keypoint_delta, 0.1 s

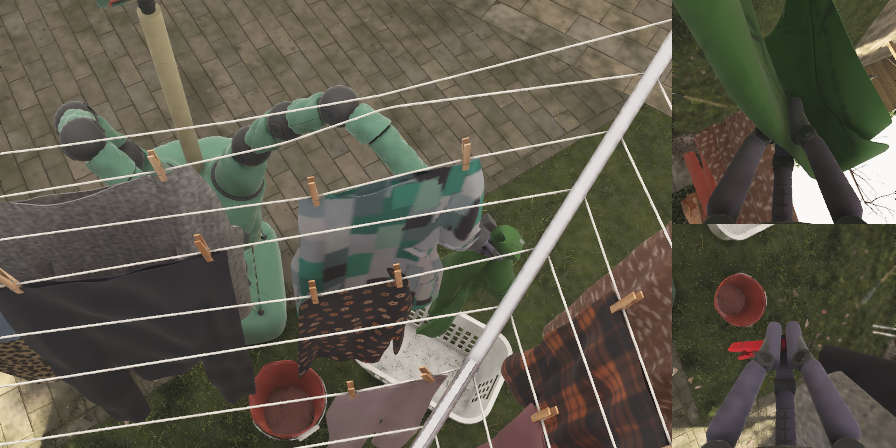R -211 1620 677, 58 76 -29, 71 -65 -27, 7. L 468 1457 695, 70 69 -21, 33 -5 94, 10. Camera 2554, 3 88 47, 100 -3 0

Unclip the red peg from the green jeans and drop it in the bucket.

R499529500505497499496505502 L499529500499501495502500504
